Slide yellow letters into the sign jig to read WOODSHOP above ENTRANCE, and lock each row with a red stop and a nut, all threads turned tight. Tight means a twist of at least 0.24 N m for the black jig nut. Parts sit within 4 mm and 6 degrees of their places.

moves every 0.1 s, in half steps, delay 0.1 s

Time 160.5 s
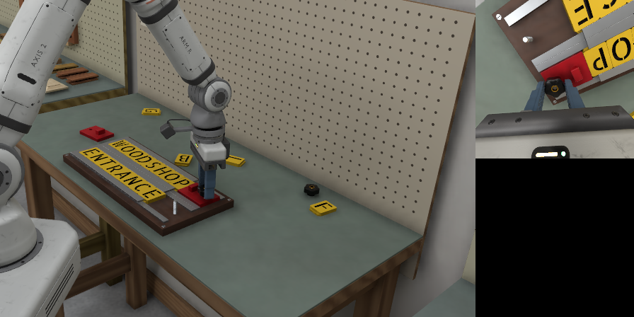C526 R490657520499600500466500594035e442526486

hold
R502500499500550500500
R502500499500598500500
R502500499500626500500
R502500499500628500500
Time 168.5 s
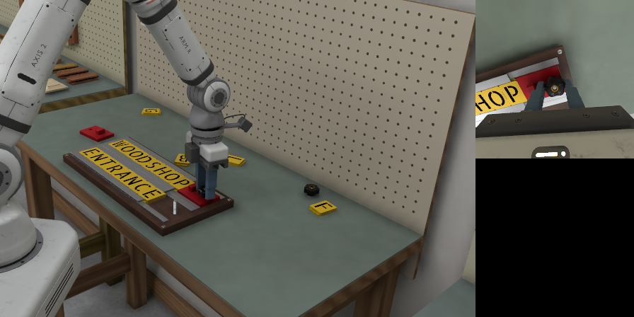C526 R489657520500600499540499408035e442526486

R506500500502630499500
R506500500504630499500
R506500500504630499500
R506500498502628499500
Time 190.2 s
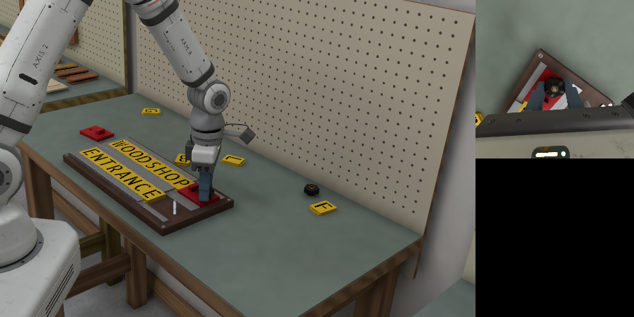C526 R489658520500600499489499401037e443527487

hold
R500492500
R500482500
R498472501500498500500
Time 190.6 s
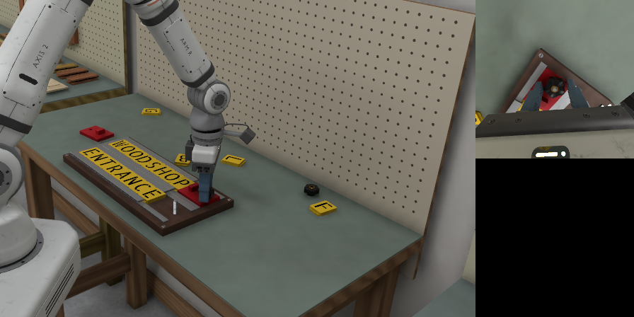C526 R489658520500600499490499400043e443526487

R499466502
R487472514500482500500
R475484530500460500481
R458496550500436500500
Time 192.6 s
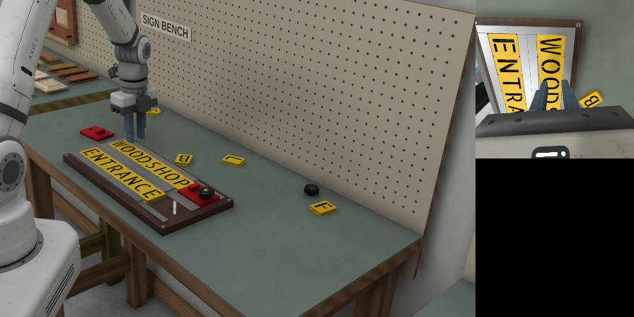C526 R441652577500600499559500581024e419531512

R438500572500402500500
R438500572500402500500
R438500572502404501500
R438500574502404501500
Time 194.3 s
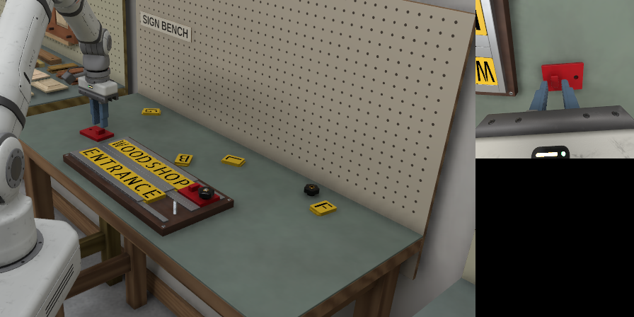C526 R412659610500600500421500562024e406548533

R500526500500502500494
R500524500
R500518500
hold
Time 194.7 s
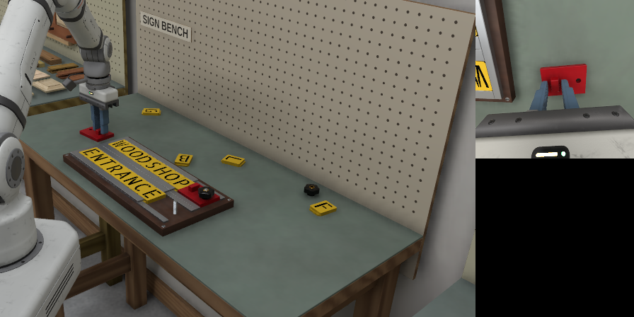C526 R412663610500600500422500563019e406550535

R499502498
hold
R500498500500500500491
R500500500
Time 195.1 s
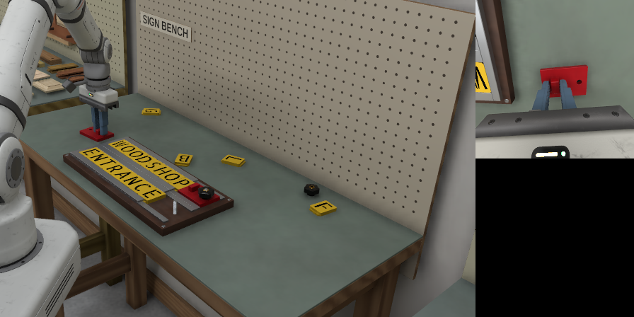C526 R412664610500600500422500563014e406551535

R500500500
hold
R500500500500500500495
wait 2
R505490490500508500500
R512478478500522500500
R527450450500548500500
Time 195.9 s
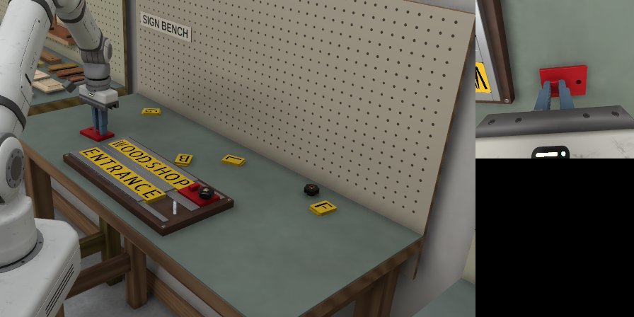C526 R412664610500600500423500564013e406550534

R541430426500572500500
R551428408502588499500
R555444403502594499500
R557470402499596498500
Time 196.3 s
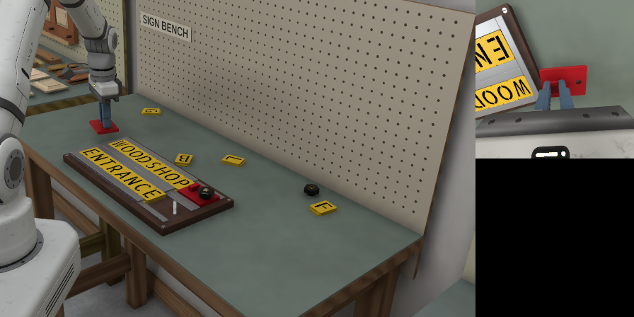C526 R420652597501600501458499591013e409537522

R557488402498596499500
R557498400498596499500
R557500400498596499500
R557500400498598499500
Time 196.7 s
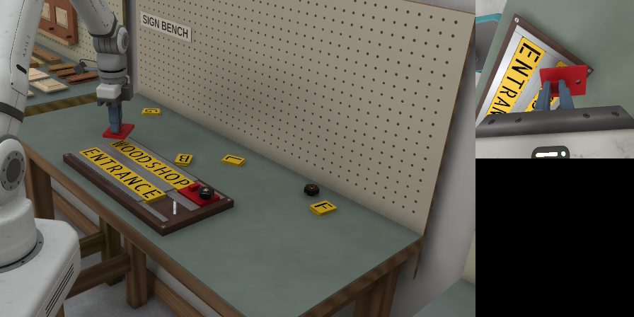C526 R431648577502600500523500597013e413528509

R557500400498598499500
R557498400498596499500
R557498400498596499500
R557498400498596499500
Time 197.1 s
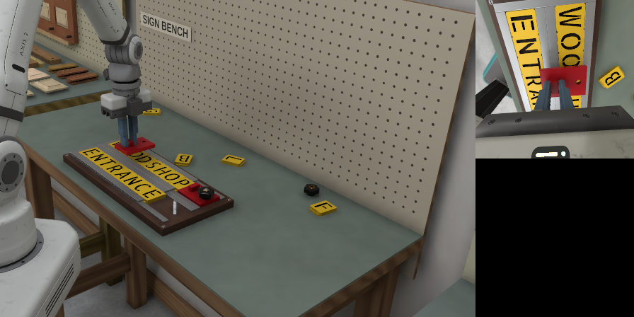C526 R442648557502600497579500561013e417523498

R555500403498596499500
R557500402498596501500
R557500400498596501500
R557498400496596501500
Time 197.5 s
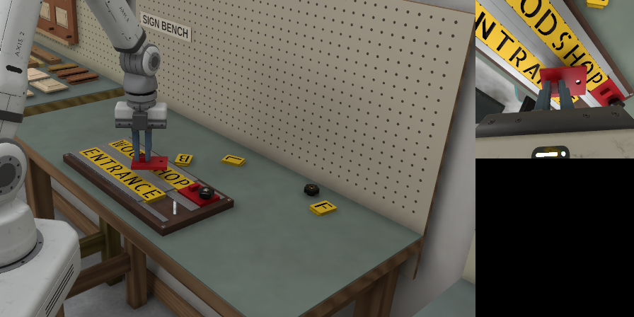C526 R453648538500600495600500499013e421519489

R553500403496594501500
R547504418498582501500
R537508435498564501500
R522508462498538501500
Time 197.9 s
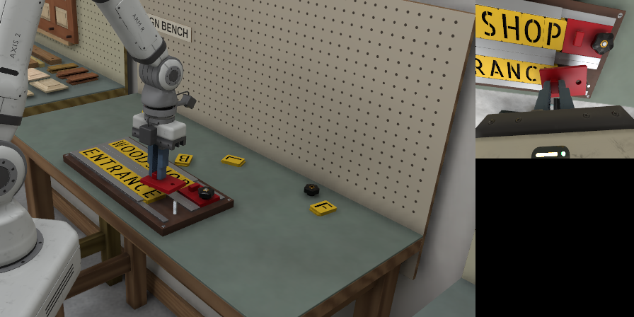C526 R464648519496600495579500439013e425518480

R510506485498516501500
hold
hold
R501500502
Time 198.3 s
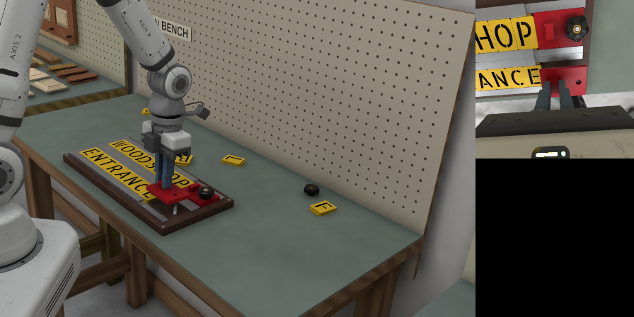C526 R467650514495600495568500426013e427518479

hold
hold
R500504500
R500510500
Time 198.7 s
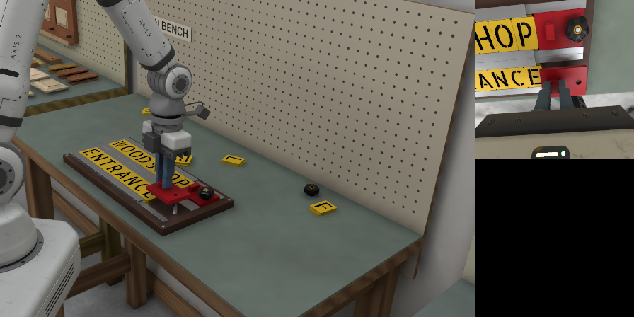C526 R467650514495600495568500427013e427518479

R500514500
R500514500
R500518500
R500524500
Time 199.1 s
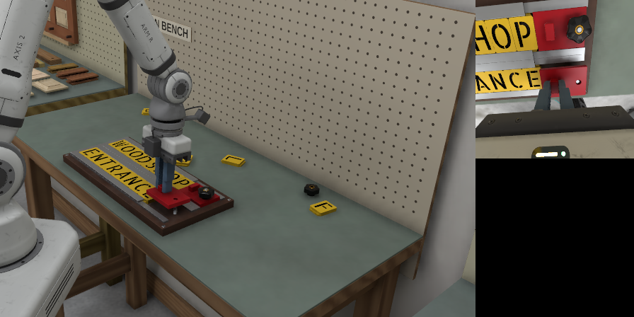C526 R467653514495600495568500427013e428519480

R500526500
R500522500
R502516499
hold
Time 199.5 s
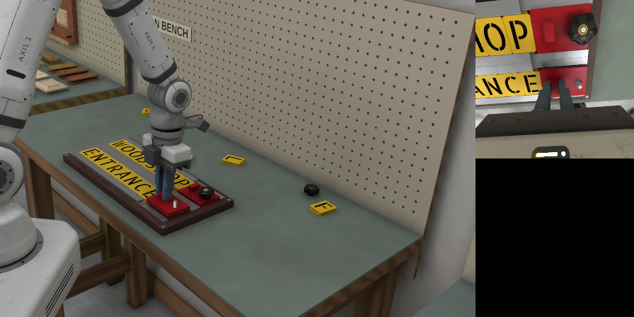C526 R467658514495600495568500427013e432521483

R502504501501500498500
hold
R502502501505500494500
R502504501507500494500
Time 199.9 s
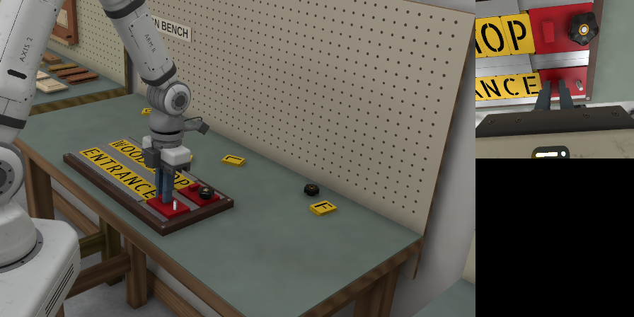C526 R467658514496600495568500426013e432521484

R500506500508500491500
R500506500507500494500
hold
hold
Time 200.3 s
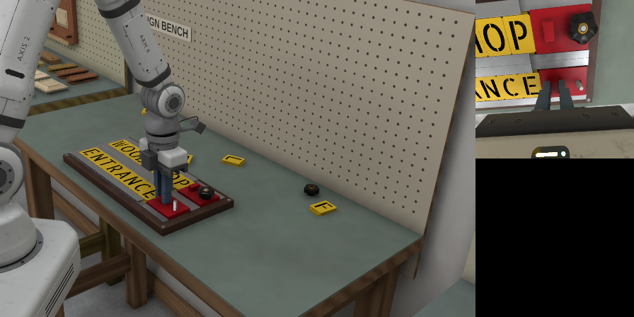C526 R467659514500600500568500426013e431520483

R500502500501500498500
R500502500501500498510
R500500500502500499509
hold
hold
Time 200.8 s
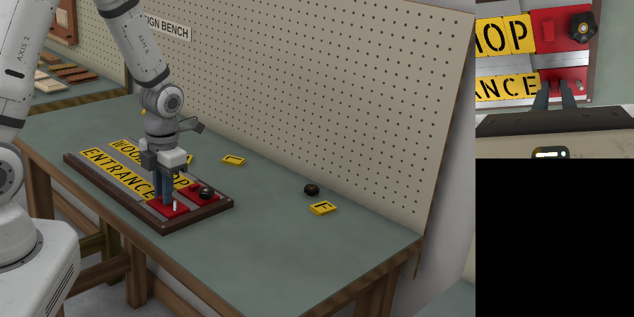C526 R467659514500600500568500426023e431520482

R500498500
R500490500
R502480499
R504466501
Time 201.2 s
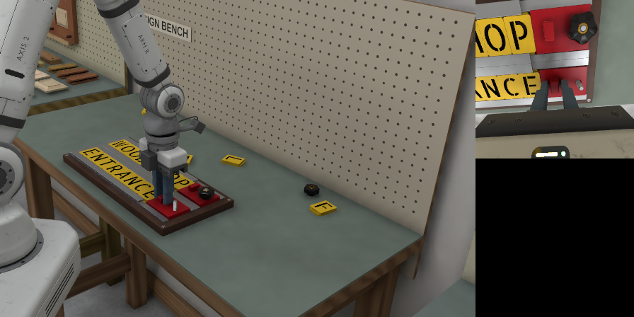C526 R467658514500600501568500426022e430520482

R516462506500498500500
R547472518500494500500
R581488527500490500522
R611500537500488500500
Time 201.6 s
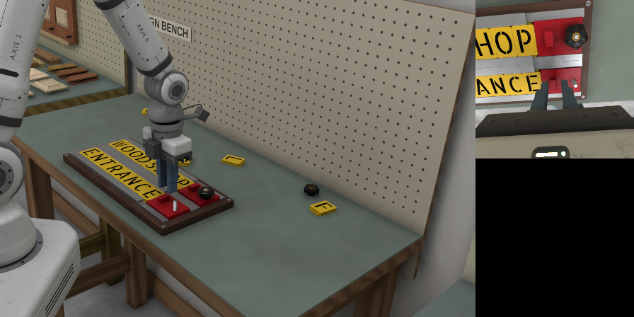C526 R471652515501600501569500428022e428518479

R624502541500486500500
R629500544499484498500
R630500546499484498500
R630500546499484498500
